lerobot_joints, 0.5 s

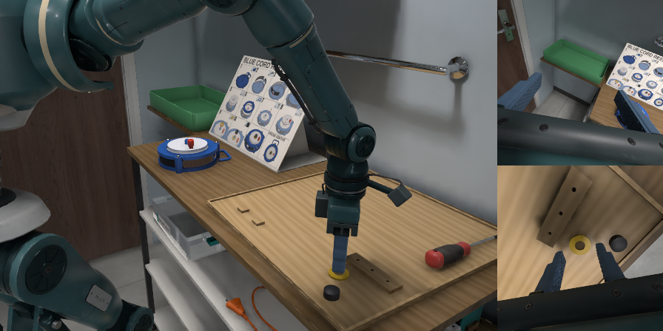R joints 44 119 -104 94 -62 36 44, 84 -649 46, 0 -1 -100, -100 -9 0, 47. L joints 30 82 -2 137 -111 56 36, 450 265 417, 87 -32 -38, -35 -94 -1, 110. Torso joints 383. Base. Camera -541 -697 459, 88 30 -38, 32 -95 0
{"right_j1.pos": 43.9, "right_j2.pos": 118.6, "right_j3.pos": -103.6, "right_j4.pos": 94.4, "right_j5.pos": -62.0, "right_j6.pos": 36.4, "right_j7.pos": 43.6, "right_grip.pos": 43, "left_j1.pos": 29.7, "left_j2.pos": 81.7, "left_j3.pos": -2.2, "left_j4.pos": 137.1, "left_j5.pos": -111.3, "left_j6.pos": 56.1, "left_j7.pos": 36.0, "left_grip.pos": 100, "t1.pos": 383.1, "forward.pos": 0.0, "left.pos": 0.0, "turn_left.pos": 0.0}

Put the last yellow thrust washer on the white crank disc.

{"right_j1.pos": 44.6, "right_j2.pos": 114.0, "right_j3.pos": -107.6, "right_j4.pos": 91.2, "right_j5.pos": -60.5, "right_j6.pos": 32.9, "right_j7.pos": 42.7, "right_grip.pos": 42, "left_j1.pos": 31.0, "left_j2.pos": 81.2, "left_j3.pos": -3.2, "left_j4.pos": 137.1, "left_j5.pos": -111.5, "left_j6.pos": 56.7, "left_j7.pos": 36.0, "left_grip.pos": 100, "t1.pos": 383.1, "forward.pos": 0.0, "left.pos": 0.0, "turn_left.pos": 0.0}
